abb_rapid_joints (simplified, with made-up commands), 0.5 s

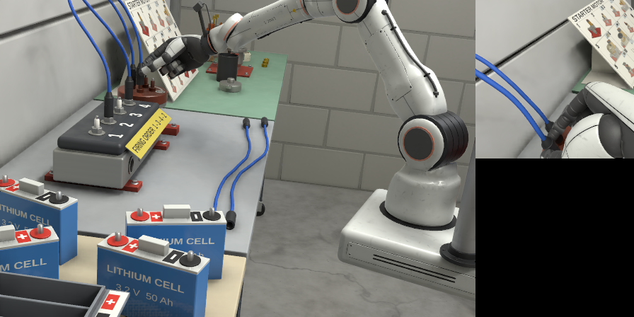R joints 19 36 79 68 26 -20, 901 -135 191, 56 63 -55, 71 -70 -8, 6, tips 22 47 177, 23 85 179, 10 64 88, -14 61 78, -31 60 72. Torso joints 530. Base. Camera -115 1384 592, 39 -86 -34, -89 -44 9
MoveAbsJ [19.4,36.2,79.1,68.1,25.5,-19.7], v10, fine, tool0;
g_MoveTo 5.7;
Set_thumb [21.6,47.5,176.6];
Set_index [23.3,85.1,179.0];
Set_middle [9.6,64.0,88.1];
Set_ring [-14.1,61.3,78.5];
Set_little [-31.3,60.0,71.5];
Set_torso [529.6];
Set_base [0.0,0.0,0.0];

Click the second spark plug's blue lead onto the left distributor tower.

MoveAbsJ [19.2,36.9,81.6,80.0,24.0,-32.1], v100, fine, tool0;
g_MoveTo 0.0;
Set_thumb [23.6,68.4,169.6];
Set_index [25.4,63.0,170.9];
Set_middle [9.6,64.0,89.1];
Set_ring [-14.5,61.8,78.8];
Set_little [-31.4,59.9,71.0];
Set_base [-0.1,0.0,0.0];
